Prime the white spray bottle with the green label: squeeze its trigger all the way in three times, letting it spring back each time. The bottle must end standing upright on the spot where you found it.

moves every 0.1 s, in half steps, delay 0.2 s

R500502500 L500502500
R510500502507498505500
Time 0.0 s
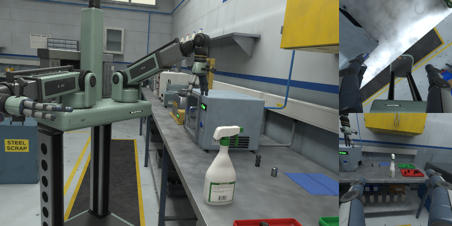C511 R419540441600507504505487401126t500425646i512574647m488574647e365535463 L535533554500600500441500420126t500575645i512426647m488426647e518483568

R528500504517496513500
R552498509529494526500
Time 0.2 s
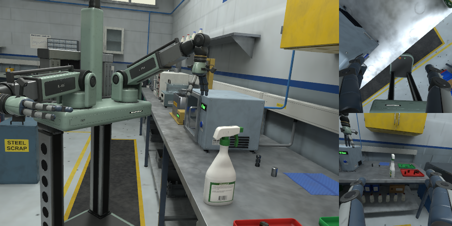C511 R419540441600507504505487401126t500425646i512574647m488574647e365535463 L535533554500600500441500420126t500575645i512426647m488426647e518483568

R574498513540492537500
R588496517545492545500
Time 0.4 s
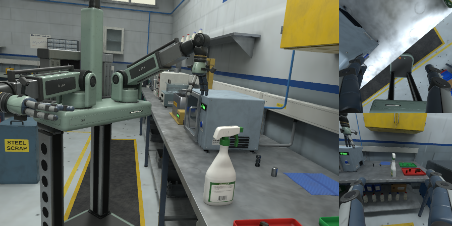C511 R422540441599511506506492400126t500425646i512574647m488574647e366534462 L535533554500600500441500420126t500575645i512426647m488426647e518483568

R596496518547494550500
R601496517546498554500
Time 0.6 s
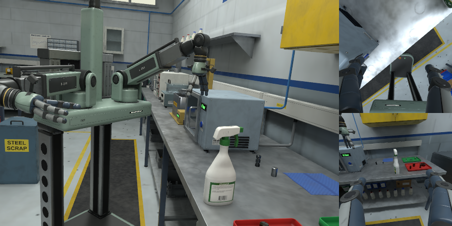C511 R428540442597520510509505401126t500425646i512574647m488574647e371530461 L535533554500600500441500420126t500575645i512426647m488426647e518482568

R604496519542502557500
R608494520538506557500
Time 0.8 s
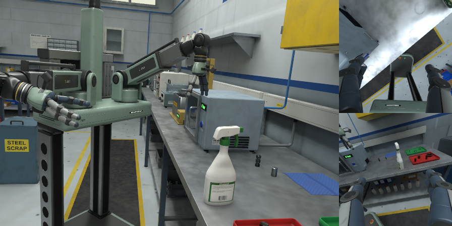C511 R436540444593532515509520402126t500425646i512574647m488574647e379524460 L535533554500600500441500420126t500575645i512426647m488426647e518482568

R610494521533510560500
R612494520528514560500
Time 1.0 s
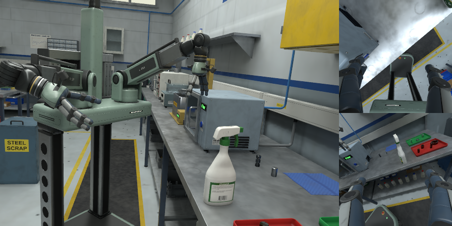C511 R444540445587545520505533406126t500425646i512574647m488574647e388518458 L535533554500600500441500420126t500575645i512426647m488426647e518482568

R614496520524518561500
R618496522516522560500
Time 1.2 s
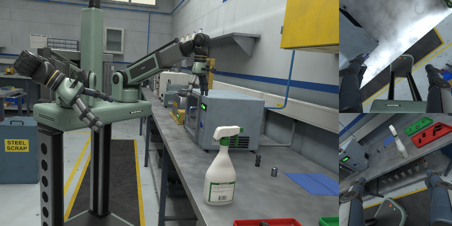C511 R453540447579557523496542409126t500425646i512574647m488574647e399511458 L535533554500600500441500420126t500575645i512426647m488426647e518482568

R621496525510526557500
R627494527504530555500
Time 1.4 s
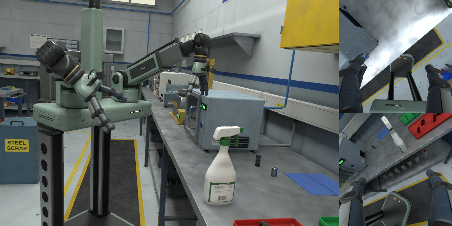C511 R460540448572566523487546412126t500425646i512574647m488574647e411505458 L535533554500600500441500420126t500575645i512426647m488426647e518482568

R629496528496534554500
R633496527490538550500
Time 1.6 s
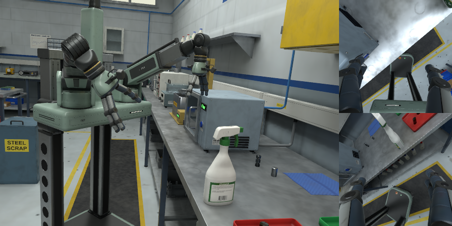C511 R472540450558579521470545416126t500425646i512574647m488574647e425500460 L535533554500600500441500420126t500575645i512426647m488426647e518482568

R634496530483542545500
R638496531475544537500
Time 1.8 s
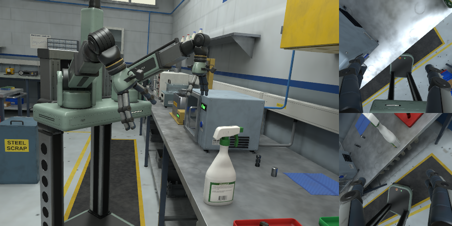C511 R482539452547587515455538419126t500425646i512574647m488574647e439495463 L535533554500600500441500420126t500575645i512426647m488426647e518482568

R640498532469544531500
R642498533462544520500
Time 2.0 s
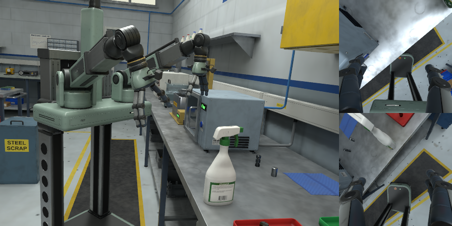C511 R493539454536593506442528424126t500425646i512574647m488574647e453491468 L535533554500600500441500420126t500575645i512426647m488426647e518482568

R642498533459544512500
R639500534454542502500
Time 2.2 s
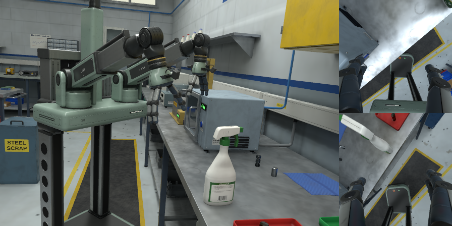C511 R505539457528596494431515430126t500425646i512574647m488574647e468489476 L535533554500600500441500420126t500575645i512426647m488426647e518482568

R637500533453540493500
R627502532454536485500
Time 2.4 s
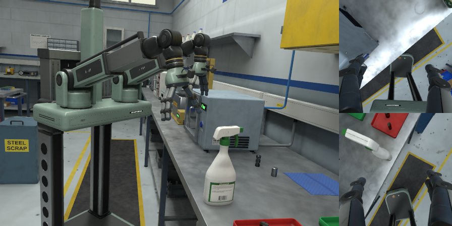C511 R516539459523595479422505438126t500425646i512574647m488574647e481489484 L535533554500600500441500420126t500575645i512426647m488426647e518482568

R615500529459530478500
R594502523467522479500
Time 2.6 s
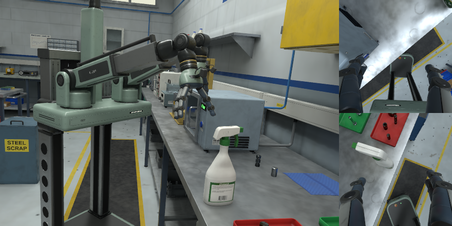C511 R527538461521591464415499447126t500425646i512574647m488574647e492490493 L535533554500600500441500420126t500575645i512426647m488426647e518482568

R573502517476516480500
R547502512484510485500
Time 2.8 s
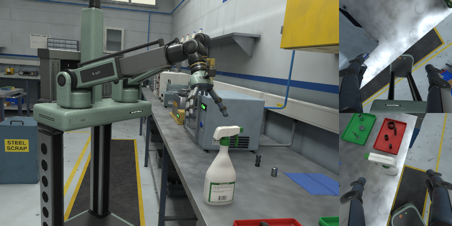C511 R537538463522585452411498455126t500425646i512574647m488574647e500493502 L535533554500600500441500420126t500575645i512426647m488426647e518482568

L500502500
R507502503495502496500
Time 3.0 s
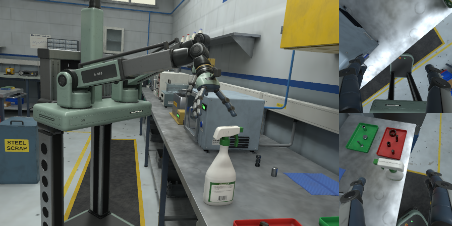C511 R543538464524580446409500459126t500425646i512574647m488574647e505495507 L535533554500600500441500420126t500575645i512426647m488426647e518482568

hold
hold
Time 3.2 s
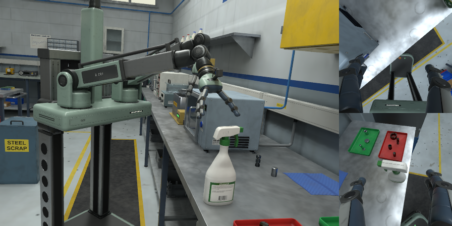C511 R545538464525579444408501460126t500425646i512574647m488574647e507496509 L535533554500600500441500420126t500575645i512426647m488426647e518482568

R500502500
hold
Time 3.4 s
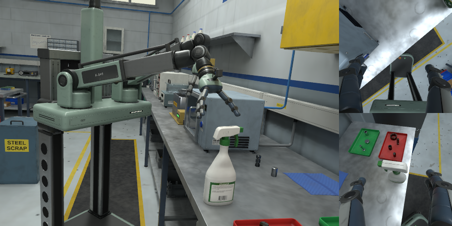C511 R545538465526578443408501460126t500425646i512574647m488574647e507497509 L535533554500600500441500420126t500575645i512426647m488426647e518482568

hold
R500504500
hold
R499504497
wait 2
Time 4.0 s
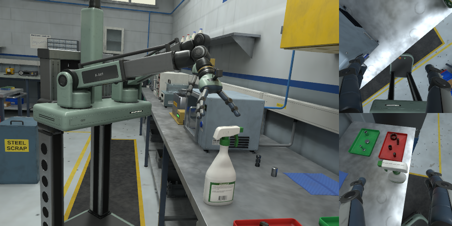C511 R545538465526578443408501460126t500425646i512574647m488574647e507497509 L535533554500600500441500420126t500575645i512426647m488426647e518483568

R500502500
hold
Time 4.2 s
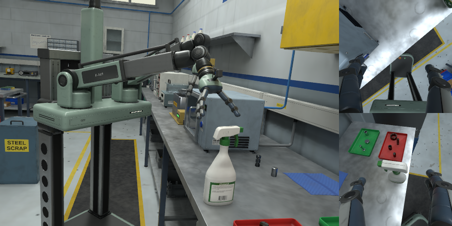C511 R545538464526578443408501460126t500425646i512574647m488574647e507497509 L535533554500600500441500420126t500575645i512426647m488426647e518482568

R503506499t500506500i500493500m500493500
R509522488t500512500i500488500m500488500
R514542475t500511500i500489500m500489500
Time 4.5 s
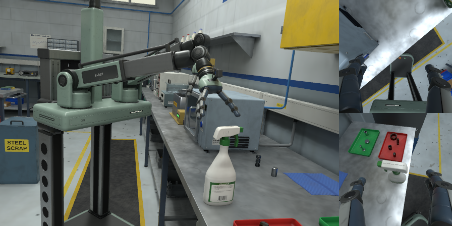C511 R545538464526578443408501460126t500425646i512573647m488573647e507497509 L535533554500600500441500420126t500575645i512426647m488426647e518482568

R521564463t500509499i500490499m500490499
R524574455500498500500t500507500i500496500m500496500
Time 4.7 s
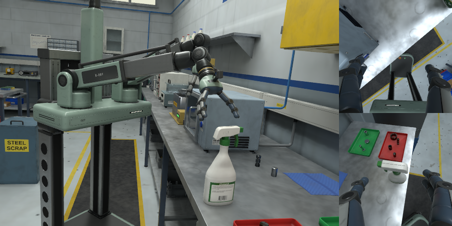C511 R545540463526578443408501460113t500434646i512564647m488564647e507498509 L535533554500600500441500420126t500575645i512426647m488426647e518482568

R524572454t500506500i500496500m500496500
R521566457t500499501i500497500m500497500
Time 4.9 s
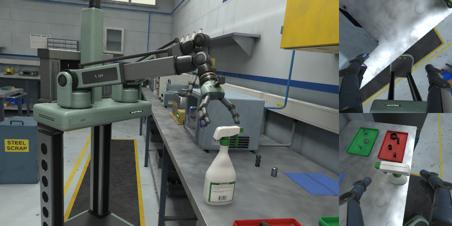C511 R547545460526578443408501460103t500439646i512559647m488559647e509501506 L535533554500600500441500420126t500575645i512426647m488426647e518482568

R517552466t500510502i500486501m500486501
R512540475500500500500t500501500i500499500m500499500
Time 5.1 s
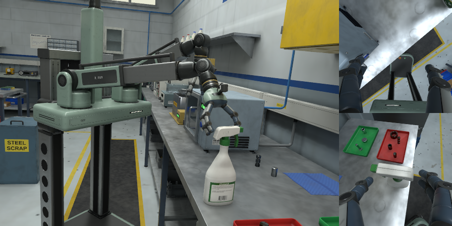C511 R549551456526578443409501459098t500442646i512558647m488558647e511507503 L535533554500600500441500420126t500575645i512426647m488426647e518482568

R507528481t500513500i500490500m500490500
R505520487t500497498i500505499m500505499
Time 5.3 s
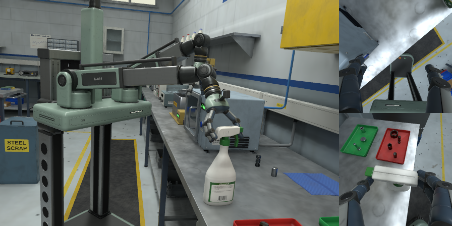C511 R551555454526578443409501459089t500445647i512551647m488551647e512510500 L535533554500600500441500420126t500575645i512426647m488426647e518482568

hold
hold
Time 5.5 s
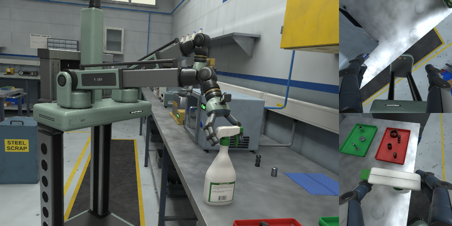C511 R551557452526578443409501459083t500449647i512549647m488549647e513513498 L535533554500600500441500420126t500575645i512426647m488426647e518482568

hold
Rt500501500i500499500m500499500
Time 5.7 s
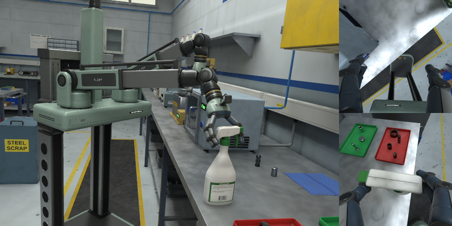C511 R551558451526578443409501459092t500445646i512554647m488553647e513513498 L535533554500600500441500420126t500575645i512426647m488426647e518482568

Rt500515500i500488500m500488500
R498502499499500502500
R498504499499500504500t500510500i500488500m500488500
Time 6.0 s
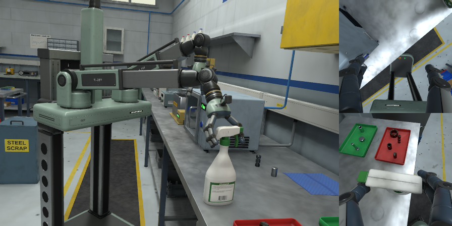C511 R551558451526578443409501459094t500444645i512555646m488555646e513514497 L535533554500600500441500420126t500575645i512426647m488426647e518482568

R496504499500500506500t500492500i500488500m500488500
R496504500499500508500i500500501m500488500
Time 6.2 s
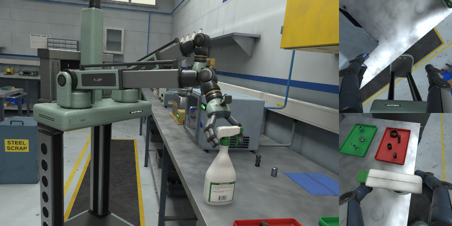C511 R551558451526578443409501459076t500454646i512547647m488546647e513514498 L535533554500600500441500420126t500575645i512426647m488426647e518482568

R494504500i500503500m500488500
R496502500498500506500t500507500i500495500m500497500
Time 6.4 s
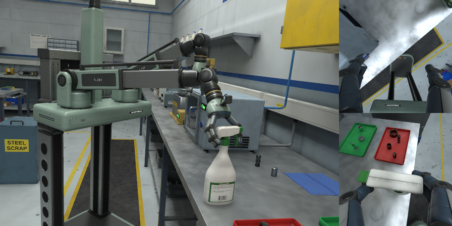C511 R551558451525578443409499459071t500453646i512541647m488540647e514514498 L535533554500600500441500420126t500575645i512426647m488426647e518482568

R496502499498500506500t500523498i500483497m500490497
R498502499498500506500t500535495i500473495m500481495
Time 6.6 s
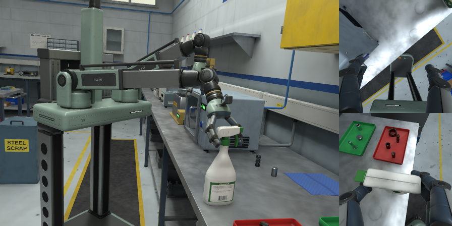C511 R551558451523579443409497459074t500447646i512542647m488534647e514514498 L535533554500600500441500420126t500575645i512426647m488426647e518483568

R496502499498500506500t500535493i500476494m500477493
Rt500535490i500473493m500473492
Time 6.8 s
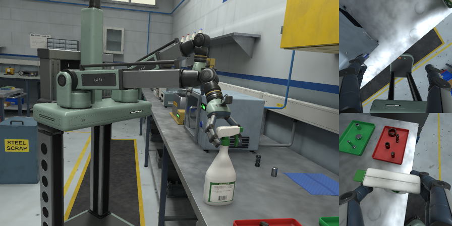C511 R550559451522579442409496459066t500452646i512537646m488533646e515514498 L535533554500600500441500420126t500575645i512426647m488426647e518483568

Rt500533490i500474494m500476494
Rt500534490i500476495
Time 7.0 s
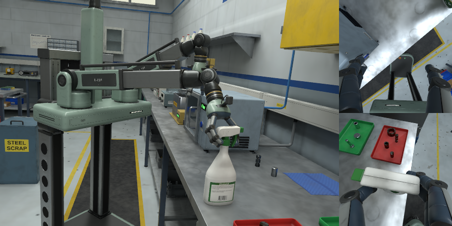C511 R550559451520579442409494459049t500461645i512530644m488525644e515514498 L535533554500600500441500420126t500575645i512426647m488426647e518483568

Rt500535489m500479495
Ri500478495
hold
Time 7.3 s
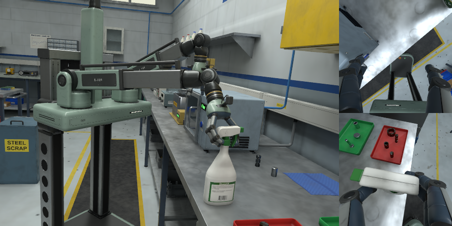C511 R550559451520579442409493459048t500460645i512527644m488524644e515514498 L535533554500600500441500420126t500575645i512426647m488426647e518482568

hold
hold
R499496504
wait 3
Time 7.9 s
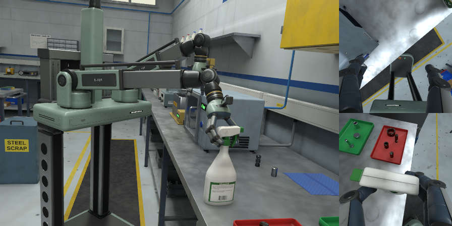C511 R550559451520579442409493459048t500460645i512527644m488524644e515514498 L536533554500600500441500420126t500575645i512426647m488426647e518482568

R501496503501500498500t500527493i500483496m500484496
R501496503501500496500t500509499i500494499m500494499
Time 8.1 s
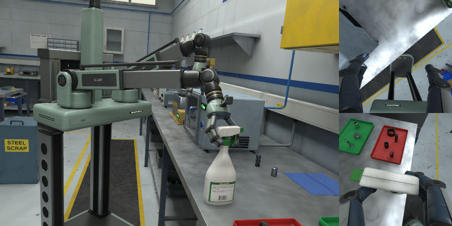C511 R550559451520579442409493459048t500460645i512527644m488524644e515514498 L536533554500600500441500420126t500575645i512426647m488426647e518482568

R504496501503500493500t500499500i500501500m500501500
R506494502504500491500t500498500i500503500m500503500
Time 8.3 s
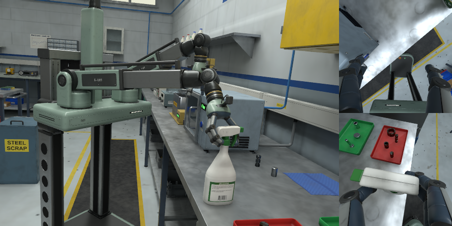C511 R550559451520579442409493459048t500460645i512527644m488524644e515514498 L536533554500600500441500420126t500575645i512426647m488426647e518482568

R504494501504500491500t500498500i500504500m500504500
R503496503503500493500t500491500i500520501m500523501
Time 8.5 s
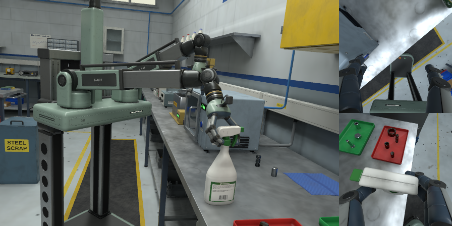C511 R551559451522579442409495459054t500456645i512529645m488525644e515514498 L536533554500600500441500420126t500575645i512426647m488426647e518482568

R503498503502500494500t500484500i500529501m500532501
Rt500484499m500533499
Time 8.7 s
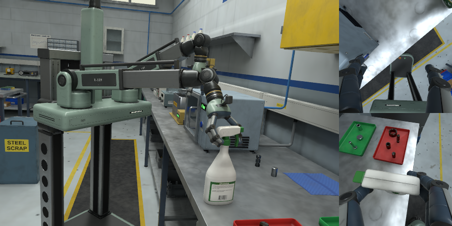C511 R551558451524579443409498459063t500451645i512533645m488530645e514513498 L536533554500600500441500420126t500575645i512426647m488426647e518482568

Rt500496500i500510500m500513500
Rt500505500i500499500m500499500
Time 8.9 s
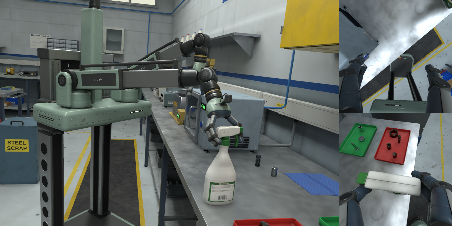C511 R551558452526578443409500459086t500444646i512548647m488547646e513513498 L535533554500600500441500420126t500575645i512426647m488426647e518482568

Rm500493501
Rt500504500
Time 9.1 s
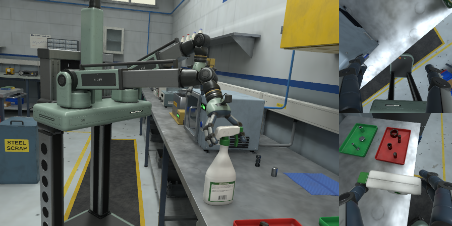C511 R552558452526578444409501459107t500436645i512559646m488562646e513513498 L535533554500600500441500420126t500575645i512426647m488426647e518483568

hold
hold
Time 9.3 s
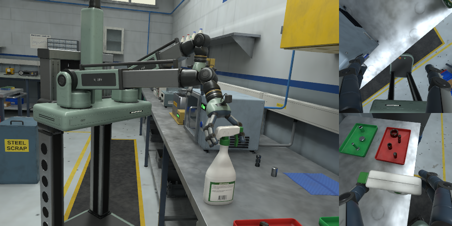C511 R552558452526578444409501459101t500441645i512557646m488559646e513513498 L535533554500600500441500420126t500575645i512426647m488426647e518483568

R500504500
hold
hold
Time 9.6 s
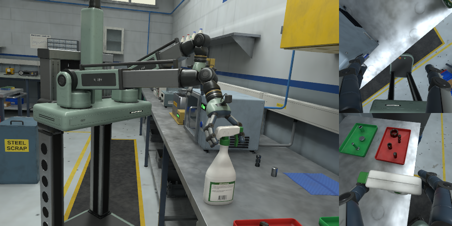C511 R552558452526578444409501459096t500443645i512556647m488556647e513513498 L535533554500600500441500420126t500575645i512426647m488426647e518483568

R500504500
hold
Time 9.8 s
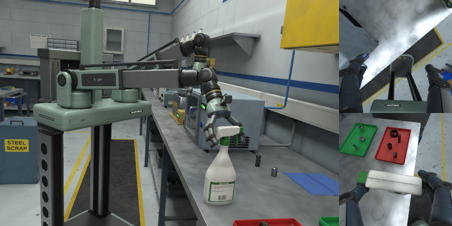C511 R552558452526578444409501459096t500443645i512556647m488556647e514513498 L535533554500600500441500420126t500575645i512426647m488426647e518483568

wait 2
R498502499499500502500t500511500i500488500m500488500
hold
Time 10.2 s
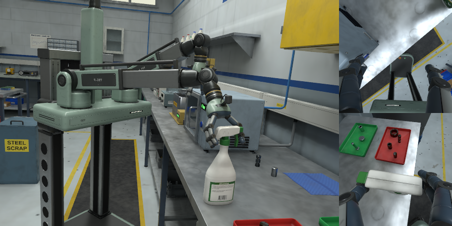C511 R552558452526578444409501459096t500443645i512556647m488556647e514514498 L535533554500600500441500420126t500575645i512426647m488426647e518483568

R496502499499500504500t500509500i500488500m500488500
R496502499498500506500t500505500i500488500m500488500
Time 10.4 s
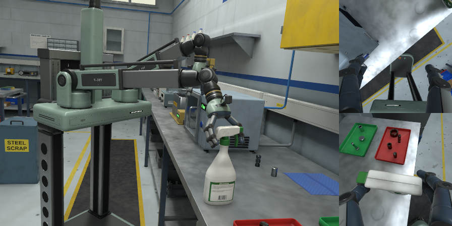C511 R551558452526578444409500459085t500448645i512550647m488550647e514514498 L535533554500600500441500420126t500575645i512426647m488426647e518483568

R496502499498500506500t500493500i500488500m500488500
R494504498498500506500i500488500m500488500
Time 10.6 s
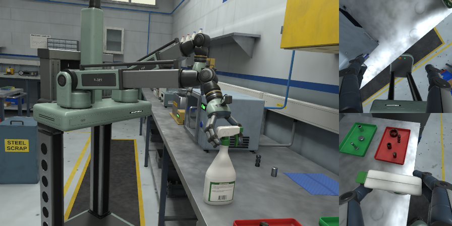C511 R551558452525578443409499459074t500452645i512544647m488543647e514514498 L535533554500600500441500420126t500575645i512426647m488426647e518483568

R494504498498500506500t500499500i500501500m500500499
R496504500500500506500t500516500i500493499m500494499
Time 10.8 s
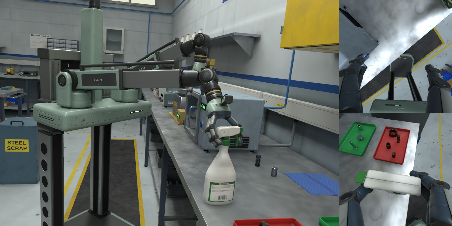C511 R551558451523579443409498459070t500449646i512537647m488536647e514513498 L535533554500600500441500420126t500575645i512426647m488426647e518483568

R497504501500500506500t500531496i500484496m500485496
R496502499500500506500t500538493i500476494m500477494
